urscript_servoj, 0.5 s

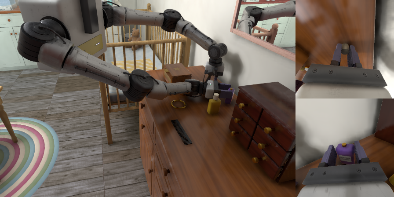R joints 58 -16 -86 38 138 55 110, 705 149 61, 100 6 0, 6 -100 0, 51. L joints 83 37 -104 69 91 -71 121, 630 303 25, 0 0 -100, 100 -2 0, 20. Torso joints 372. Base. Camera 583 -765 557, -25 81 -54, 96 29 0
servoj([1.0124, -0.2730, -1.4970, 0.6587, 2.4148, 0.9565, 1.9219]) # right
rq_move(116) # right
servoj([1.4432, 0.6539, -1.8074, 1.1977, 1.5913, -1.2430, 2.1075]) # left
rq_move(200) # left
set_torso([0.372])
set_base([0.000, 0.000, 0.0000])

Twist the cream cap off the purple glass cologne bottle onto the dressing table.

servoj([1.0128, -0.2741, -1.4967, 0.6570, 2.4151, 0.9558, 1.9218]) # right
rq_move(37) # right
servoj([1.4415, 0.6529, -1.8072, 1.1954, 1.5908, -1.2421, 2.1056]) # left
rq_move(130) # left
set_base([0.000, 0.000, -0.0001])
